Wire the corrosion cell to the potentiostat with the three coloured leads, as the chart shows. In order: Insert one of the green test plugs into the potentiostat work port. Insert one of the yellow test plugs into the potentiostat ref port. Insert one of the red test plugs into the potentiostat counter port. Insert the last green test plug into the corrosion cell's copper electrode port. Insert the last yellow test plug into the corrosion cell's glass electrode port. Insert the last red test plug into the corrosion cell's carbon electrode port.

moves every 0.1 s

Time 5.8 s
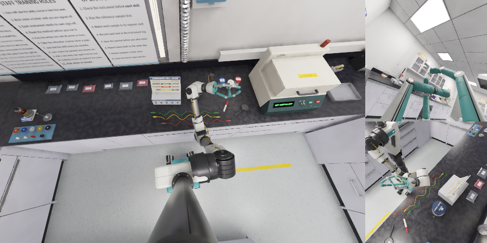C569 R581648360579451462456497410047t500554655i516509699m485509699e536730308

R459457495503507477500e516490516
R457459494504507477500e515489516
R454462494504507478500e515489515
R451465493504507478500e515489515
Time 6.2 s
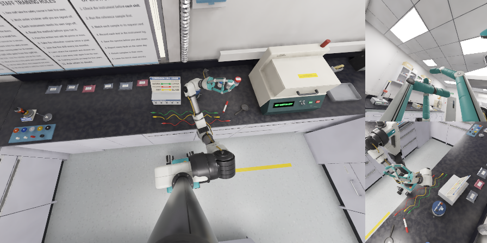C569 R565632358559434454450514415047t500554655i516509699m485509699e540727314

R449469493504507477500
R448472492504507477500
R446476491505507477500
R444480491505506477500
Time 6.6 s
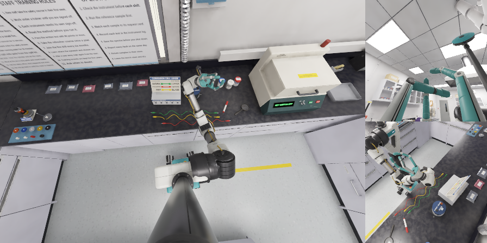C569 R546622355536423447449532420047t500554655i516509699m485509699e545723318

R443484492505506477500e515487513
R443488492505507478500e515487512
R442492491505507478500e515487512
R441495491505507478500
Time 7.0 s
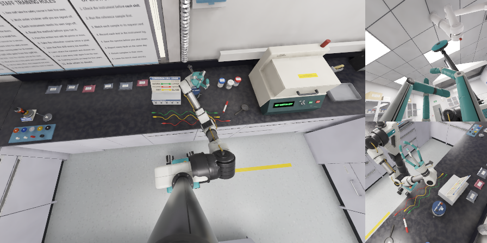C569 R524617352511421440454549426047t500554655i516509699m485509699e549719322

R441500491506507477500
R441503492506507477500
R442508492506507477500
R442512492506507478500
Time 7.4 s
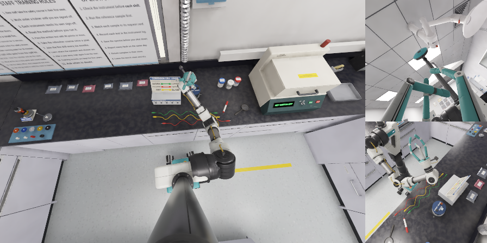C569 R502618349485425435465565433047t500554655i516509699m485509699e552715326

R443516493506507478500
R443520494506507478500e512486510
R445524494507507478500
R447527495507507478500
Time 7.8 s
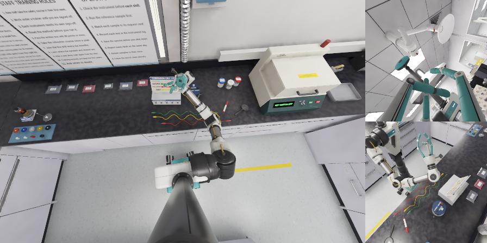C569 R480626347462437432478577440047t500554655i516509699m485509699e555710329

R449531495507507478500
R450534496507507478500
R452538497508507478500
R454541498508508478500
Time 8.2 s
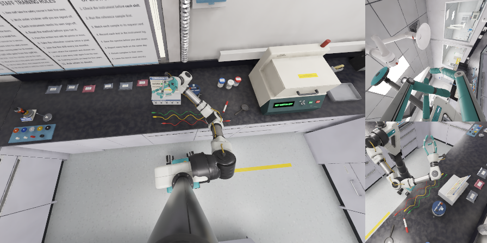C569 R462639346442455432495586448047t500554655i516509699m485509699e557706332

R457545499508508478500
R459547500509508479500
R463549501509508479500
R465551502509508479500
